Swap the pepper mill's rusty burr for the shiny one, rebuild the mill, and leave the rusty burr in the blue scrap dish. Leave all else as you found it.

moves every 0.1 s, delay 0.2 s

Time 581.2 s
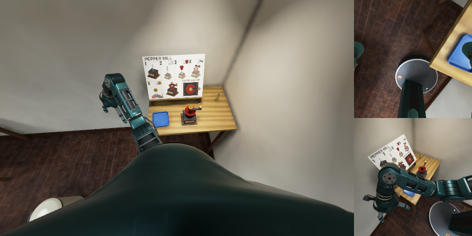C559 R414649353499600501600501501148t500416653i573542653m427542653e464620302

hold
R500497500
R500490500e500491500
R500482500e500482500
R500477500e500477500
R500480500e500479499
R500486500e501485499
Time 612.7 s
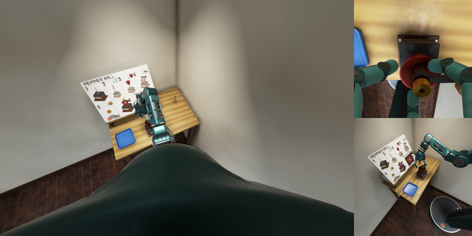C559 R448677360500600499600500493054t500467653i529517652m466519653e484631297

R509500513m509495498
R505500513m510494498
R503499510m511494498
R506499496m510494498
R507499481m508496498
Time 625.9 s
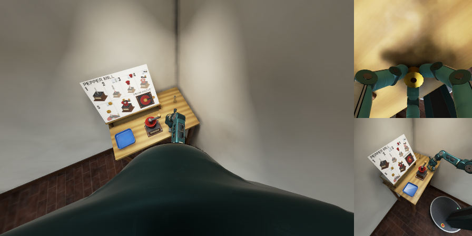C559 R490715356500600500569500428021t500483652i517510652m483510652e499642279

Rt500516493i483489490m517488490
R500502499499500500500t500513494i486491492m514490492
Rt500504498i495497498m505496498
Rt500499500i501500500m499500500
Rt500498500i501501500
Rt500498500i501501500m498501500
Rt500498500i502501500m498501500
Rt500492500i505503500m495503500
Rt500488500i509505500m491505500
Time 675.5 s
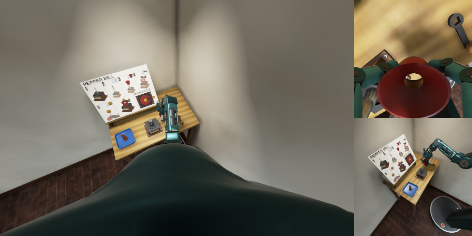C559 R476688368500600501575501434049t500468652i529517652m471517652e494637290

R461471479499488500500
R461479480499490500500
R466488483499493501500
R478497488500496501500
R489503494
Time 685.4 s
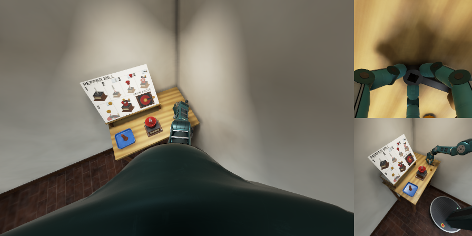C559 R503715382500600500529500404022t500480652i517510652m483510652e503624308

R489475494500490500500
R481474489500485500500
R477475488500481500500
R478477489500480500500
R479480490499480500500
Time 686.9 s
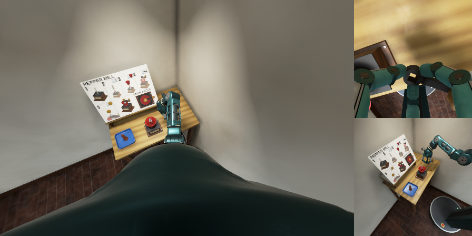C559 R476686368500600501594500466022t500481652i517510652m483510652e495633296

R480484490499480500500
R479485489499481500500
R478484489500481500500
R477484488500480500500
R476484487499480500500
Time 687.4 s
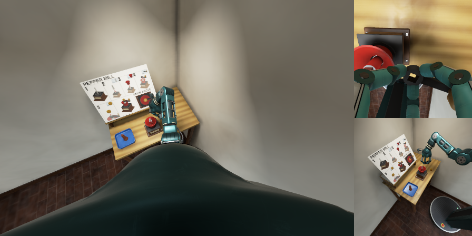C559 R465678362500600501600500501022t500481652i517510652m483510652e491632298

R474485486499481500500
R473487486500482500500
R479496490500487500500
R488504494499493500500
R496506497499497500500
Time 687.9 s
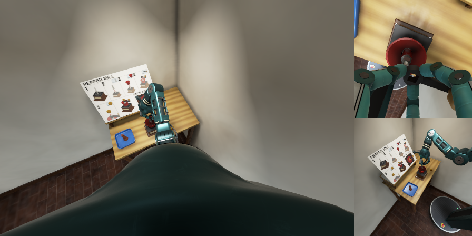C559 R453672356500600501595500533022t500481652i517510652m483510652e485630299

hold
hold
hold
R499501500502500498500
R499503500502499497500
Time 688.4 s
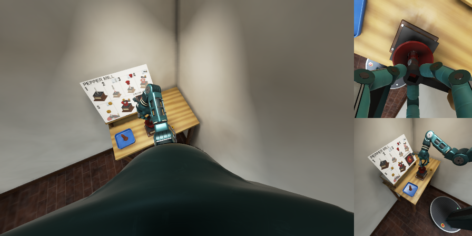C559 R452673355500600500594500535022t500481652i517510652m483510652e484630299

R500506501498499499500
R501508503493500502500
R502508504491500503500
R501506504492500502500
R501505502
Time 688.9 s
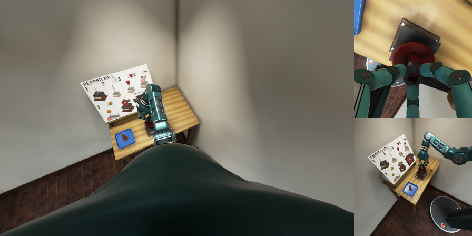C559 R452676356500600495593502536022t500481652i517510652m483510652e484629301

R500505500499500501500
R499503498501497501500
R499501497501494501500
R499500496500494500500
R499501497500496500500
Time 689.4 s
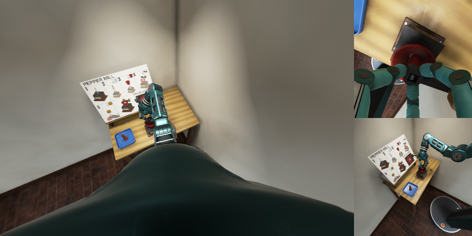C559 R452678356498600490592506540022t500481652i517510652m483510652e484626305

R499501497500502500500
R499501498501508499500
R499501498501511498500
R499501497502511497500
R499502498504504498500
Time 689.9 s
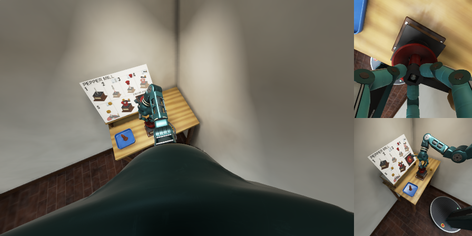C559 R451679355499600492594504534022t500481652i517510652m483510652e484628302

R499503498506497498500
R499503498506494498500
R499502499505496499500
R500503500504498499500
R500504500
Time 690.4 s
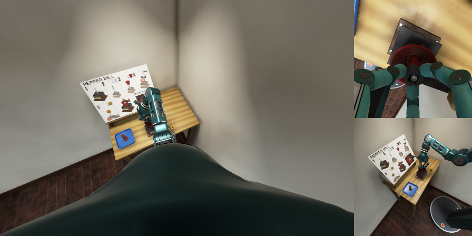C559 R451680355502600500594498535022t500481652i517510652m483510652e484630299

R500504501
R500504501
R500503500501500500500
R501501500
hold
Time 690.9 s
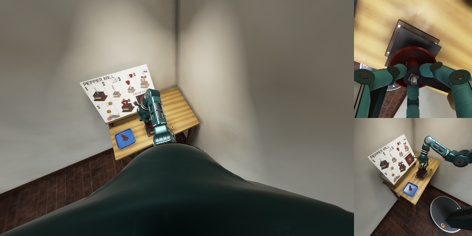C559 R451682355503600503593496536022t500481652i517510652m483510652e484631297

hold
Rt500511495i484491492m515491492
Rt500504499i495497498m505497498
Rt500499500i501500500m499500500
Rt500499500
R499501500t500498500i501501500m499501500
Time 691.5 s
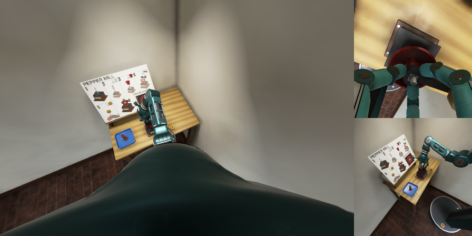C559 R452682355503600503593496536023t500480652i517510652m483510652e484632297

Rt500498500i502501500m498501500
Rt500495500i505503500m495503500
R500500500m495503500
hold
Rt500498500m499501500
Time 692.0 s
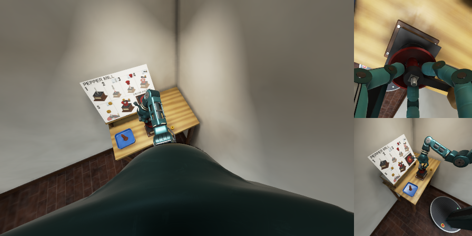C559 R451682355503600503593496536032t500475652i521512653m479512653e484632297

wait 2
R500497500
R500488500
R502478500500501500500
R510473500500504500500
R520472500499508500500
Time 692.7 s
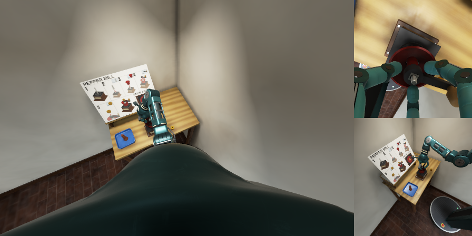C559 R451680355503600503593496536038t500473652i524514653m476514653e484631297

R534475501499512501500
R545481502499516501500
R550493501499518501500
R549504501499518501500
R543517501499518501500
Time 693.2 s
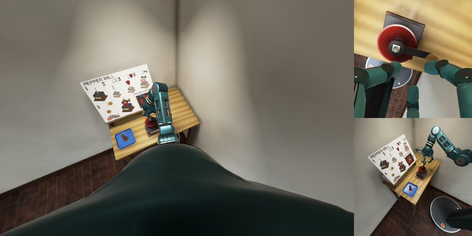C559 R467667356502600502599498517038t500473652i524514653m476514653e493633296

R536527501499519500500
R528537500500519500500
R522544500500518500500
R515549500500517500500
R510549500500516500500
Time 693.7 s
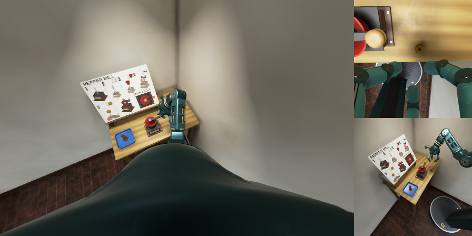C559 R486679356500600500599500483038t500473652i524514653m476514653e500638288

R505540500501512500500
R502530500501507500500
R500516500501503500500
hold
hold
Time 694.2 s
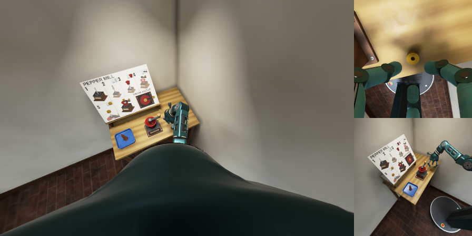C559 R490699356500600500593500463038t500473652i524514653m476514653e501640284

hold
hold
R499511501
R499522501
R500529500
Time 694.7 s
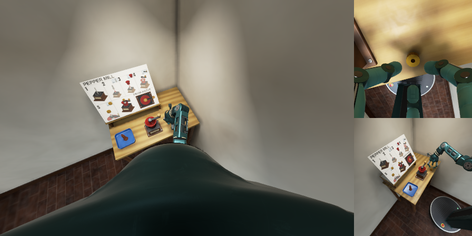C559 R490700356500600500593500462038t500473652i524514653m476514653e500640283

R500529500
R500524500
R500516500
R500508500
hold
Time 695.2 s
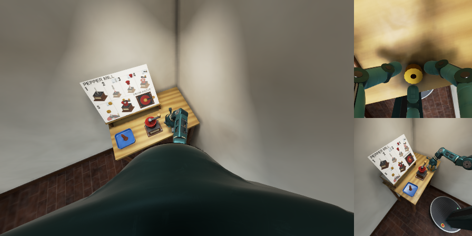C559 R490714356500600500593500463038t500473652i524514653m476514653e501639286

hold
Rt500502500i497498500m503498500
Rt500504500i495497500m505497500
hold
Rt500504501i495497500m505497500
Rt500504500i495497500m505497500
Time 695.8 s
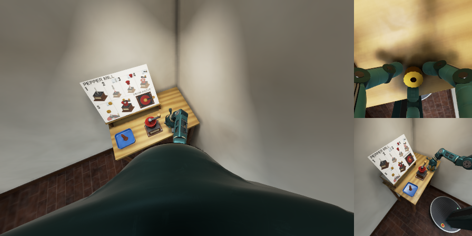C559 R490715356500600500593500463030t500476652i520512653m480511653e501639286

Rt500505500i495497500m505497500
Rt500505500i499500500m501500500
Rt500503499i495497498m505497498
Rt500508496i487493493m513493493
Rt500514492i480488488m520489488
R500498500t500516492i478488487m522488487
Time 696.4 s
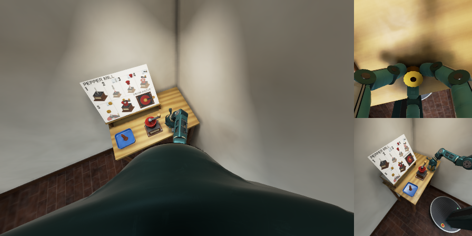C559 R490715356500600500593500463024t500480653i518510653m483510653e501639286

R500486501500499500500t500515493
R499472501500498500500t500514493
R498458500500497500500
R496449500
R493444500500501500500
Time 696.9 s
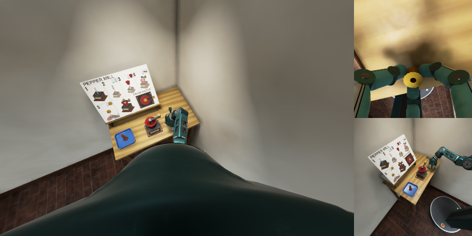C559 R490710356500600500593500464021t500481652i516509652m484509652e501639285

R489444500499503500500
R484446499499498500500
R479451500499492500500
R477461500499486500500
R477472500499482500500
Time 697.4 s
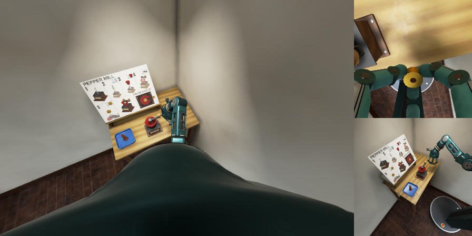C559 R485682356500600500594500465021t500481652i516509652m484509652e499639285

R478482500500480501500
R478487500500480501500
R477491499499480500500
R476494500500480500500
R473498500500480500500i479489488m522488487
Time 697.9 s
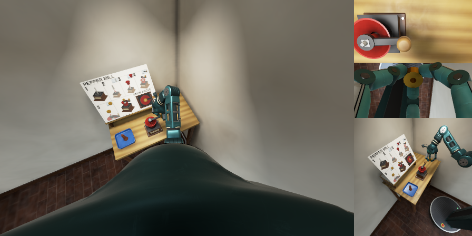C559 R474668356500600500600500495021t500481652i516509652m484509652e495635293

R470502499500481500500i479489488m522488487
R467508499500482500500i479490488m522488487
R466513499499484501500i479490488m522488487
R474514500500489501500i479490488m522488487
R485512500500495500500i479490488m522488487
